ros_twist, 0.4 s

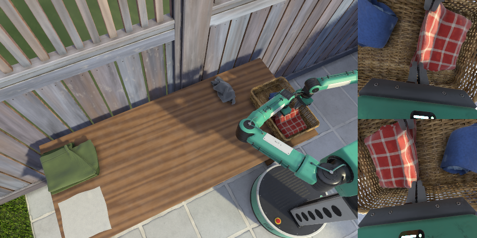R 508 -91 872, -12 15 -98, 99 0 -12, 2. L 511 41 871, -12 -14 -98, -99 0 12, 3. Base. Camera 136 956 2326, 39 -19 -90, -43 -90 1

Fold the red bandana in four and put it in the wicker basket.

right_twist: {linear: {x: 0.018, y: 0.000, z: -0.018}, angular: {x: 0.00, y: 0.03, z: 0.00}}
right_gripper: {position: 0.003}
left_twist: {linear: {x: 0.017, y: 0.002, z: -0.016}, angular: {x: 0.00, y: 0.00, z: 0.00}}
left_gripper: {position: 0.006}
cmd_vel: {linear: {x: 0.000, y: 0.000}, angular: {z: 0.000}}
